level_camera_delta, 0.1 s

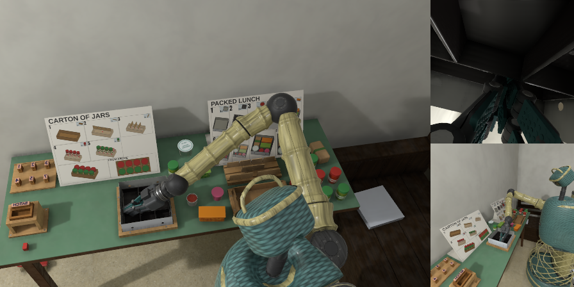R -290 1382 798, -80 58 -16, 19 -1 -98, 2. Camera 2204, 2 77 64, 100 -3 0

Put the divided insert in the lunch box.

R500500500500500500515
